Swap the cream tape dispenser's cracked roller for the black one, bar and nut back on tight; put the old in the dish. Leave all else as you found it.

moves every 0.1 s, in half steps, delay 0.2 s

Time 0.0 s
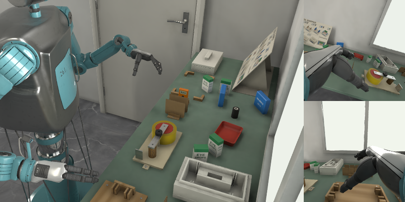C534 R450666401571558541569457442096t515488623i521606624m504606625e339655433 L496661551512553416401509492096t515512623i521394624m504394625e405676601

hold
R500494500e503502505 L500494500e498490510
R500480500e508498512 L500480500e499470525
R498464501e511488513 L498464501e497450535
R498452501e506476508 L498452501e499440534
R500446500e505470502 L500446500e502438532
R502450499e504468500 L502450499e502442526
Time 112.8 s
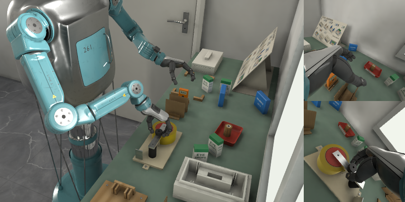C534 R508692481499600499600501501034t517522624i524570625m507571626e427639432 L539666543538558428411500454079t515500625i521406626m504406626e475642635

R501500498502408501500t499500501
R503498497502412501500
R504498498502414501500
R504498498502410501500
R503498500503404500500
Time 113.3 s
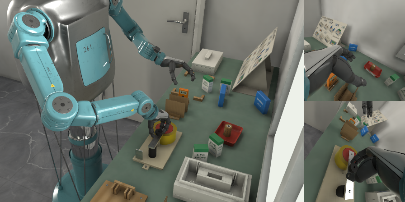C534 R508692480500600499563501578034t516522624i524571626m507571625e437626426 L539666543538558428411500454079t515500625i521406626m504406626e475642634

R503498503503398500500
R500498503500388500500
R500498503500396500500
R500498503499438502500
hold
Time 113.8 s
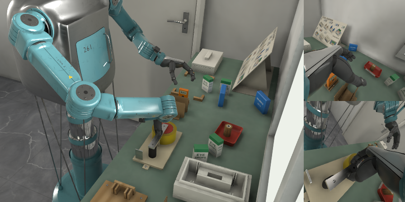C534 R509692480500600500485500599034t516522625i524571626m507571625e451624439 L539666543538558428411500454079t515500625i521406626m504406626e475642634

hold
R500500497500500500500
hold
hold
Rt500504500i500495500m500496500
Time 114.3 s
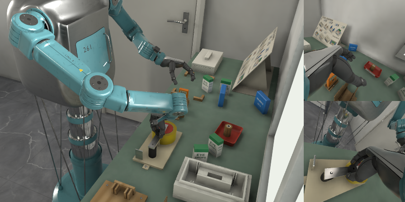C534 R508691480500600500459500591034t516522625i524571626m507571625e457622446 L539666543538558428411500454079t515500625i521406626m504406626e475642634

R500502500t500506500i500494500m500495500
Ri500494500
R500500503500502500500t499502500i500494500m500495500
Rt499500500i500494500m499500500
R500500500500510500500t500505499i499498500m500499500
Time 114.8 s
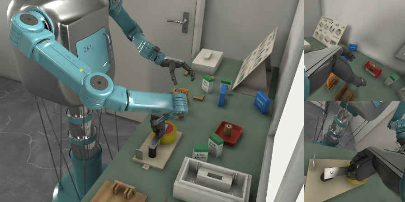C534 R509691481500600500459500591026t516526625i524565626m507568625e457622446 L539666543538558428411500454079t515500625i521406626m504406626e475642634

R501502498498548499500t501514496i499496498m500496498e466504451
R501502498498590499500t502521494i498492497m500492497
R500500500500604500500t501517495m500493497
R500500500503602500500t501518495i498490497m499492497
R500500500501594498500t502519494i498489496m499491496e441498446
